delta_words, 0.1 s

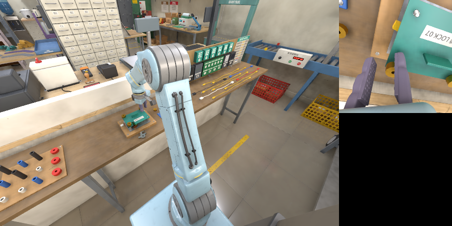R -156 470 550, 0 100 -1, -37 -1 -93, 28. Base. Camera 541, 0 67 74, 100 0 0

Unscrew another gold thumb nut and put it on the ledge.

R right 3 away 23 tipaway 1 B500500499
